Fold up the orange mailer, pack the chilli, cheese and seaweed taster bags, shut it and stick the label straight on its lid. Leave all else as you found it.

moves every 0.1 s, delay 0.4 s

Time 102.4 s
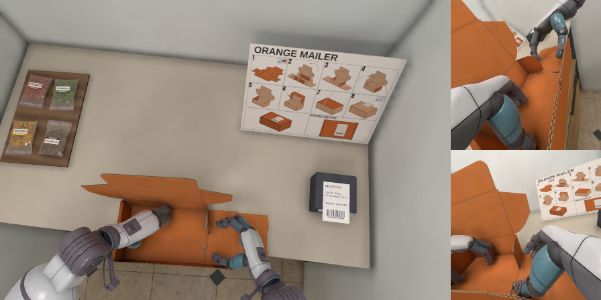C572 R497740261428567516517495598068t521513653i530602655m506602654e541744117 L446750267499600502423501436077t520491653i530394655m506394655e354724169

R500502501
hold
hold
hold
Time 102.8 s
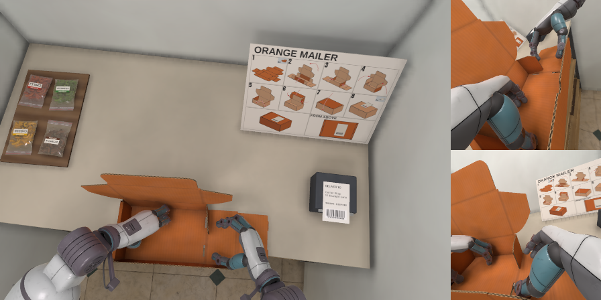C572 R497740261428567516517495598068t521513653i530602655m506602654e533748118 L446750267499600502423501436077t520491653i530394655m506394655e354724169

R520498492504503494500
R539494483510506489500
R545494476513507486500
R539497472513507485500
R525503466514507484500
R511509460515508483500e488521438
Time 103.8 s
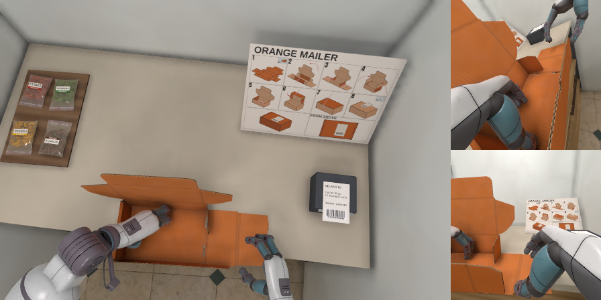C572 R517739248450576541525467591068t521514653i530602655m506603654e541752096 L446750267499600502423501436077t521491653i529394655m506394655e354724169

R452513491508505491500e447514479
R452509505504502495500e470507497
R474504521499498499500e507499520
R496501532494494503500e540491538
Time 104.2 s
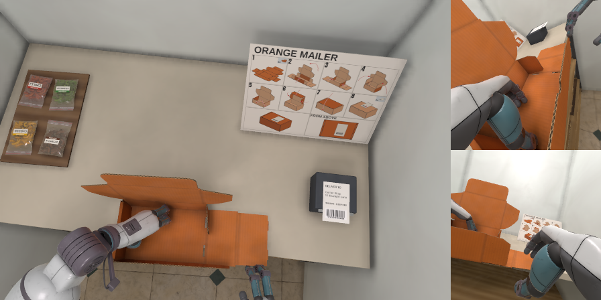C572 R514744231475573564523441577068t521514653i530602655m506603654e525762069 L446750267499600502423501436077t520491653i529394655m506394655e354724169

R500497537489488506500e560482550
R491496535485485508500e562474556
R479494527484485508500e548474554
R471495517484487507500i500502500
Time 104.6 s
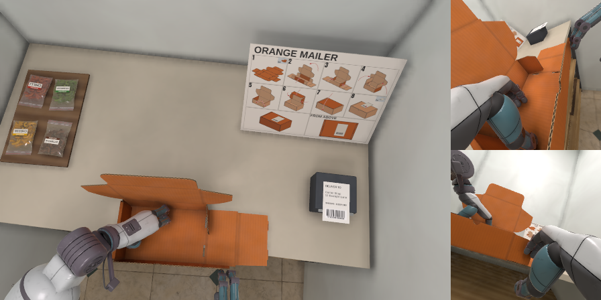C572 R498747231484570570520433571068t521513653i530602655m506602654e512766067 L446750267499600502423501436077t521490653i530393655m506393655e354724169

R468496506485490506500
R468496496486493505500i501502500
R470496487489495504500
R474497483493496503500
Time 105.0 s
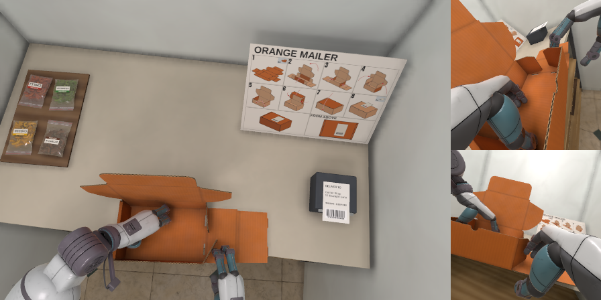C572 R493746244466579551511450586068t521513653i529601655m506603654e535757089 L446750267499600502423501436077t520491653i529394655m506394655e354724169

R485499488496498502500
R497500498499499501500i500498500
R512502509503501499500
R524504517507503497500i500497500
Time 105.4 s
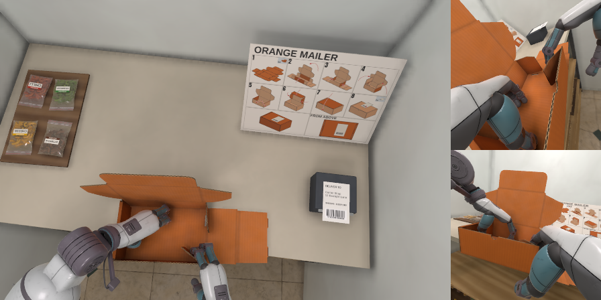C572 R479744241455584530504468595069t521513653i530604654m506603654e536754100 L446750267499600502423501436077t520491653i529394655m506394655e354724169

R530505517508504496500
R531505513509504496500i500498500
R533505504511506496500i500499500
R531506496511506496500
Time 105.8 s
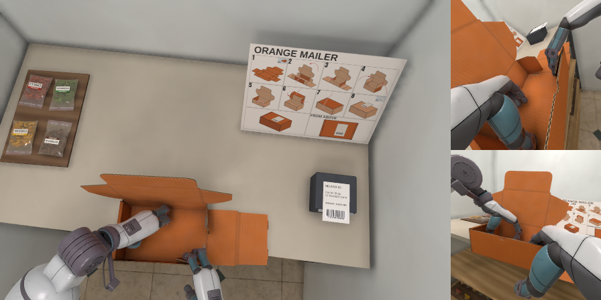C572 R477743239454584528503469595069t521513653i530604655m506603654e536754100 L446750267499600502423501436077t520491653i530394655m506393655e354724169

R520504496507504497500i500501500
hold
hold
R499502501
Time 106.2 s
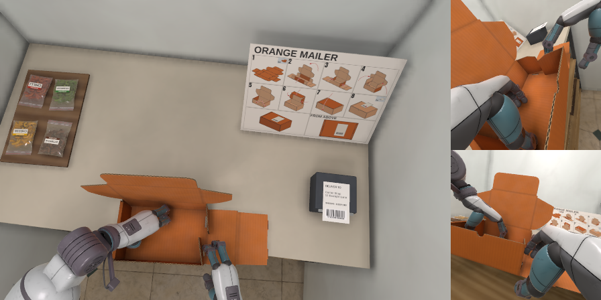C572 R490745245461582543507456590068t521513653i530602655m506603654e539754094 L446750267499600502423501436077t520491653i530394655m506394655e354724169

hold
hold
hold
hold
